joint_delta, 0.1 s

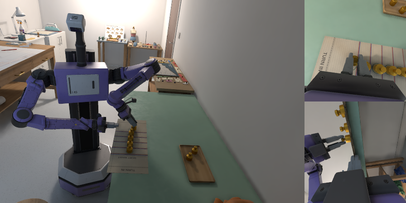R joints 64 23 69 113 127 -38 -139, 344 181 4, 31 95 0, 1 0 -100, 0. L joints 130 43 45 129 45 113 110, 424 274 59, 21 57 -79, 94 -34 0, 17. Torso joints 612. Base. Camera 1341 -47 715, -81 38 -45, 37 92 11

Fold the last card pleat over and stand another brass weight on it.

R498499500501509495494500 L478478516505504505528484 B500500500
